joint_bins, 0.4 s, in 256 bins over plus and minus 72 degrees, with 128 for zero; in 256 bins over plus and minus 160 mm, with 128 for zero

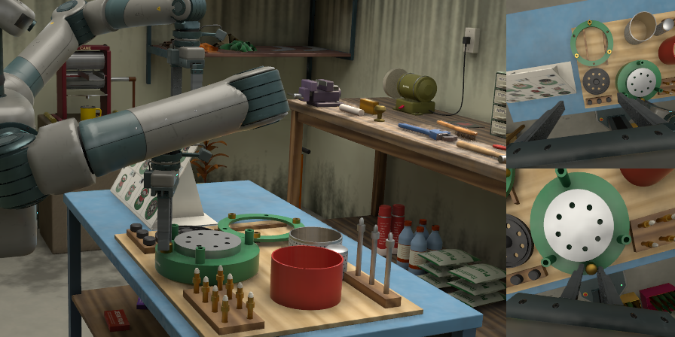R joints 109 14 -105 125 -81 72 -49, 415 5 86, 0 0 -100, -41 -91 0, 33. L joints 131 44 -107 101 -60 97 -125, 546 261 325, 0 0 -100, 0 -100 0, 128. Torso joints 625. Base. Camera -115 -1632 646, 40 89 -22, 92 -40 4

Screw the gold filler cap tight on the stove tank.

125 130 131 129 126 132 59 66 128 128 128 128 128 128 128 255 128 128 128 128
